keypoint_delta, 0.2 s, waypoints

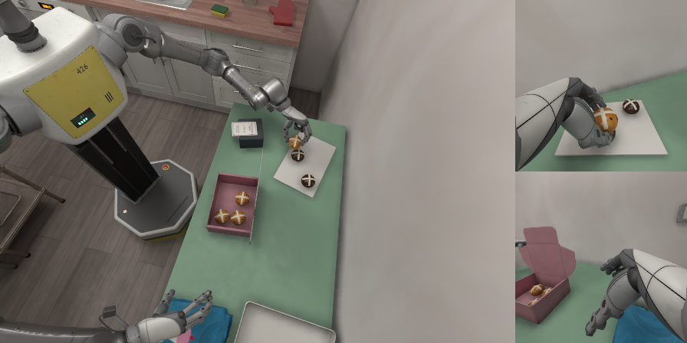R -155 797 1, 31 71 64, 94 -31 -12, 104, tips 9 -10 133, 25 112 135, 6 113 135, -11 113 131. L 208 841 581, 4 89 -45, -97 14 18, 48, tips 13 -17 134, 26 -81 136, 7 -82 135, -11 -45 64. Base. Camera 976, 5 89 45, 100 -6 0

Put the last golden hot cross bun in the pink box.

R500500500500500500500500500t500500500i500500500m500500500r500500500 L448492492506498502476502498t500494500i500501500m500503499r500500500 B500501500
